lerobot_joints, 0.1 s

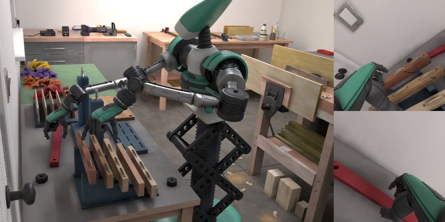R joints 71 -1 -50 38 19 -62 42, 716 -48 52, -1 0 -100, 99 -13 -1, 33, tips 15 13 124, 15 80 125, 6 43 74, -10 40 66, -21 39 60. L joints 84 69 -72 102 62 -62 39, 591 320 206, 9 -1 -100, -100 -2 -9, 70, tips 15 11 123, 16 -105 124, 6 -44 76, -10 -40 66, -22 -39 59. Torso joints 241. Base. Camera 794 1398 737, -36 -86 -36, -93 36 6
{"right_j1.pos": 71.1, "right_j2.pos": -1.5, "right_j3.pos": -49.8, "right_j4.pos": 37.7, "right_j5.pos": 18.9, "right_j6.pos": -62.1, "right_j7.pos": 42.1, "right_grip.pos": 35, "right_thumb_x.pos": 15.3, "right_thumb_y.pos": 13.5, "right_thumb_z.pos": 124.1, "right_index_x.pos": 15.3, "right_index_y.pos": 80.0, "right_index_z.pos": 125.3, "right_middle_x.pos": 6.3, "right_middle_y.pos": 43.4, "right_middle_z.pos": 74.3, "right_ring_x.pos": -9.8, "right_ring_y.pos": 40.0, "right_ring_z.pos": 66.1, "right_little_x.pos": -21.4, "right_little_y.pos": 39.0, "right_little_z.pos": 59.7, "left_j1.pos": 84.3, "left_j2.pos": 68.6, "left_j3.pos": -72.4, "left_j4.pos": 101.8, "left_j5.pos": 62.1, "left_j6.pos": -61.5, "left_j7.pos": 38.7, "left_grip.pos": 73, "left_thumb_x.pos": 15.4, "left_thumb_y.pos": 10.8, "left_thumb_z.pos": 123.0, "left_index_x.pos": 16.1, "left_index_y.pos": -104.9, "left_index_z.pos": 123.8, "left_middle_x.pos": 6.1, "left_middle_y.pos": -43.7, "left_middle_z.pos": 75.6, "left_ring_x.pos": -9.7, "left_ring_y.pos": -40.3, "left_ring_z.pos": 65.8, "left_little_x.pos": -21.6, "left_little_y.pos": -39.2, "left_little_z.pos": 59.1, "t1.pos": 240.8, "forward.pos": 0.0, "left.pos": 0.0, "turn_left.pos": 0.0}

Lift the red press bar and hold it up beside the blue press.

{"right_j1.pos": 71.1, "right_j2.pos": -1.5, "right_j3.pos": -49.8, "right_j4.pos": 37.7, "right_j5.pos": 18.9, "right_j6.pos": -62.1, "right_j7.pos": 42.1, "right_grip.pos": 35, "right_thumb_x.pos": 15.4, "right_thumb_y.pos": 13.4, "right_thumb_z.pos": 124.1, "right_index_x.pos": 15.4, "right_index_y.pos": 80.2, "right_index_z.pos": 125.3, "right_middle_x.pos": 6.3, "right_middle_y.pos": 43.7, "right_middle_z.pos": 74.7, "right_ring_x.pos": -9.9, "right_ring_y.pos": 40.1, "right_ring_z.pos": 66.5, "right_little_x.pos": -20.8, "right_little_y.pos": 39.1, "right_little_z.pos": 60.0, "left_j1.pos": 84.3, "left_j2.pos": 68.6, "left_j3.pos": -72.4, "left_j4.pos": 101.8, "left_j5.pos": 62.1, "left_j6.pos": -61.5, "left_j7.pos": 38.7, "left_grip.pos": 74, "left_thumb_x.pos": 15.4, "left_thumb_y.pos": 12.2, "left_thumb_z.pos": 123.2, "left_index_x.pos": 15.7, "left_index_y.pos": -105.4, "left_index_z.pos": 123.5, "left_middle_x.pos": 5.9, "left_middle_y.pos": -43.5, "left_middle_z.pos": 74.1, "left_ring_x.pos": -9.7, "left_ring_y.pos": -40.3, "left_ring_z.pos": 66.0, "left_little_x.pos": -21.2, "left_little_y.pos": -39.1, "left_little_z.pos": 58.5, "t1.pos": 240.8, "forward.pos": 0.0, "left.pos": -0.1, "turn_left.pos": 0.0}
